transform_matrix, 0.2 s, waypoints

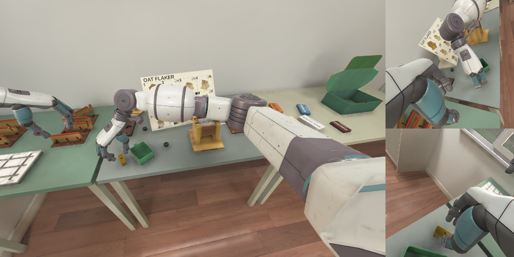R 724 35 61, 0 0 -100, -10 100 0, 33, tips 21 31 153, 30 85 155, 5 85 154. L 791 181 224, 0 0 -100, -33 95 0, 48, tips 21 -24 153, 30 -92 155, 6 -92 154. Base. Head -30 41. Camera 210 -43 565, 65 -38 -66, -51 -86 0
right matrix: -0.995 -0.095 0.004 0.724 -0.095 0.995 0.000 0.035 -0.004 -0.001 -1.000 0.061; gripper: 0.033; thumb: 0.021 0.031 0.153; index: 0.030 0.085 0.155; middle: 0.005 0.085 0.154
left matrix: -0.945 -0.327 -0.002 0.791 -0.327 0.945 0.000 0.181 0.002 0.001 -1.000 0.224; gripper: 0.048; thumb: 0.021 -0.024 0.153; index: 0.030 -0.092 0.155; middle: 0.006 -0.092 0.154
base: 0.000 0.000 0.000
head: -0.531 0.722

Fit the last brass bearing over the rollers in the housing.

right matrix: -0.995 -0.095 0.004 0.724 -0.095 0.995 0.000 0.035 -0.004 0.000 -1.000 0.050
left matrix: -0.941 -0.339 0.004 0.791 -0.339 0.941 0.006 0.181 -0.006 0.005 -1.000 0.224; gripper: 0.047; thumb: 0.022 -0.023 0.153; middle: 0.006 -0.091 0.154
